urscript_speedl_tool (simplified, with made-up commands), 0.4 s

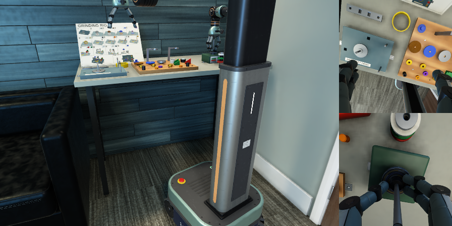R 307 183 1566, 0 100 0, -84 0 -54, 24, tips 0 -21 146, 12 21 147, -12 21 147. L -263 19 1300, 0 100 0, 85 0 53, 126, tips 0 75 145, 12 -74 147, -12 -74 147. Base. Camera 1124, 0 39 92, 100 1 0

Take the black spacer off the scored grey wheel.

right: speedl(in_tool([0.001, 0.000, 0.001, 0.00, 0.00, 0.00]), a=5)
right: rq_move(255)
right: set_thumb([0.000, 0.014, 0.000])
right: set_index([0.000, -0.017, 0.000])
right: set_middle([0.000, -0.017, 0.000])
left: speedl(in_tool([0.000, 0.000, 0.000, 0.00, 0.00, 0.00]), a=5)
left: rq_move(0)
left: set_thumb([0.000, 0.000, 0.000])
left: set_index([0.000, 0.000, 0.000])
left: set_middle([0.000, 0.000, 0.000])
set_base([0.000, 0.000, 0.000])
